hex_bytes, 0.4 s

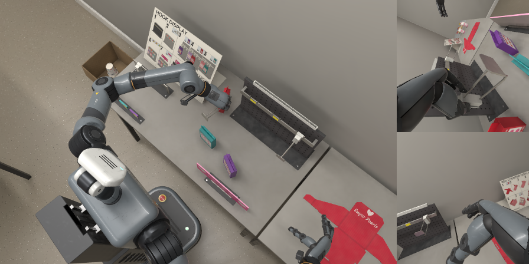R 318 1224 97, -22 63 74, 96 2 27, 96, tips 17 -13 122, 29 106 123, 6 107 125, -18 107 121. L 50 1355 623, 36 87 33, -78 9 62, 8, tips 17 -28 123, 25 -60 125, 6 -45 64, -14 -43 56. Base. Camera 1584, -5 94 34, 100 5 0

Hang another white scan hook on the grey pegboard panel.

80080080080080080000080080080080080080080080080080080080071F36E7A87DE79E791FFF800800800800800800800800800800800800800800800
